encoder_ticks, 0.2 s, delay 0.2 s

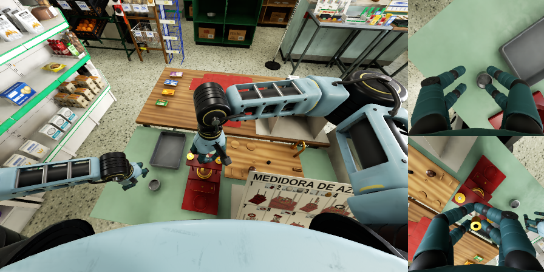R joints 90 25 -89 123 -89 91 160, 320 -19 317, 0 0 -100, -47 88 0, 0, tips 19 -8 128, 19 4 127, -19 14 130, -19 -15 131. L joints 71 77 -114 135 -138 70 26, 308 294 129, 15 15 -98, 71 -71 0, 36, tips 19 26 131, 19 -26 131, -19 -26 131, -19 26 131. Torso joints 801. Base. Camera 124 0 729, 55 -1 -84, -2 -100 0
3077,2329,1038,3442,1037,3083,3869,0,19,-8,128,19,4,127,-19,14,130,-19,-15,131,2852,2928,754,3584,481,2842,2349,36,19,26,131,19,-26,131,-19,-26,131,-19,26,131,801,0,0,2048

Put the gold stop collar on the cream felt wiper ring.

3068,2327,1027,3441,1023,3075,3870,0,19,-4,126,19,-3,123,-19,-4,122,-19,4,123,2852,2928,753,3584,481,2842,2349,36,19,26,131,19,-25,131,-19,-26,131,-19,26,131,801,0,0,2048
